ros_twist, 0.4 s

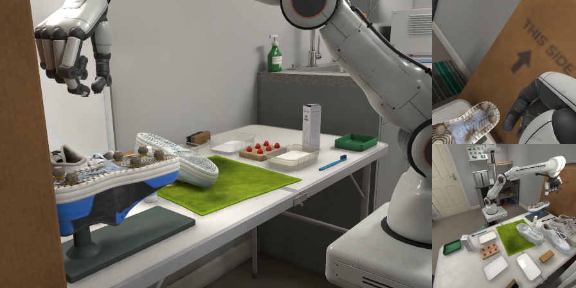R 533 436 974, -1 -1 -100, -43 90 0, 8, tips 25 45 154, 26 88 157, 9 61 105, -14 57 94, -31 55 85. Base. Camera -164 844 1072, 66 -71 -24, -73 -68 -3

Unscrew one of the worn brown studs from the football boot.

twist: {linear: {x: -0.009, y: 0.013, z: -0.014}, angular: {x: 0.00, y: 0.00, z: -0.19}}
gripper: {position: 0.009}
thumb: {thumb_x: 0.000, thumb_y: 0.000, thumb_z: 0.000}
index: {index_x: 0.000, index_y: 0.000, index_z: 0.000}
middle: {middle_x: 0.000, middle_y: 0.000, middle_z: 0.000}
ring: {ring_x: 0.000, ring_y: 0.000, ring_z: 0.000}
little: {little_x: 0.000, little_y: 0.000, little_z: 0.000}
cmd_vel: {linear: {x: 0.000, y: 0.000}, angular: {z: 0.000}}
